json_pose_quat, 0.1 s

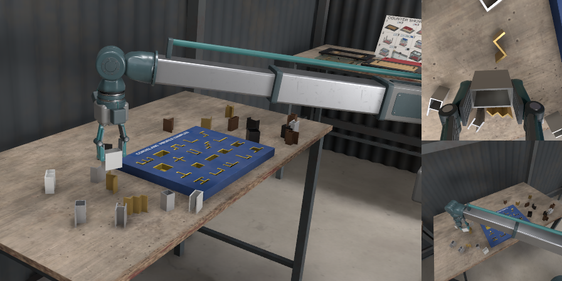R 799 649 972, 1 -1 -100, -38 -93 0, 44. Base. Camera -9 1518 1465, 48 -80 -36, -84 -53 6
{"arm": {"position": [0.799, 0.649, 0.972], "rotation": [0.002, 0.981, -0.193, 0.003], "gripper": 0.044}, "base": [0.000, 0.000, 0.000]}

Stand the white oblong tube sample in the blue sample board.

{"arm": {"position": [0.809, 0.580, 0.988], "rotation": [0.002, 0.989, -0.146, 0.003], "gripper": 0.034}}
